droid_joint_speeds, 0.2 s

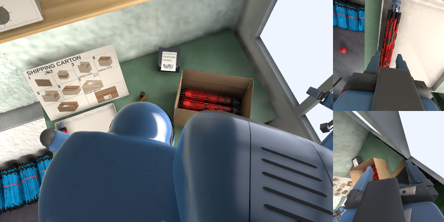R joints 10 22 118 27 -107 4, 594 -208 447, 53 34 -78, 12 -94 -33, 94. L joints 99 16 62 5 -74 -51, 31 671 66, 8 9 -99, 76 -65 0, 47. Torso joints 841. Base. Camera -58 82 1416, 32 17 -93, 47 -88 0

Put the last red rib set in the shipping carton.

[0.00, 0.00, 0.00, 0.00, 0.00, 0.00, 0.00, -0.03, 0.01, -0.20, 0.00, 0.19, 0.01, 0.50, 0.000, 0.000, 0.000, 0.00]
